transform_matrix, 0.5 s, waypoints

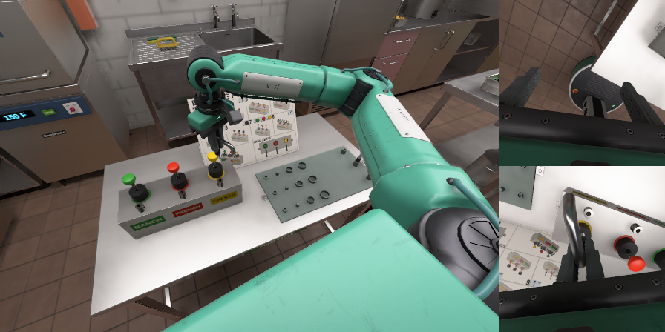R 532 -143 273, 2 0 -100, -41 91 0, 10. L 450 392 276, 0 0 -100, 26 -97 0, 110. Base. Head -27 48. Camera 125 -35 651, 59 -30 -75, -46 -89 0
right matrix: -0.914 -0.406 0.015 0.532 -0.406 0.914 0.005 -0.143 -0.016 -0.002 -1.000 0.273; gripper: 0.010
left matrix: 0.966 0.259 -0.004 0.450 0.259 -0.966 -0.001 0.392 -0.004 -0.001 -1.000 0.276; gripper: 0.110
base: 0.000 0.000 0.000
head: -0.474 0.843

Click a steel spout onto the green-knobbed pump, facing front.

right matrix: -0.998 -0.063 0.015 0.538 -0.063 0.998 0.000 0.054 -0.015 -0.001 -1.000 0.250; gripper: 0.000
left matrix: 0.966 0.259 -0.004 0.449 0.259 -0.966 0.000 0.393 -0.004 -0.001 -1.000 0.275
head: -0.472 0.843
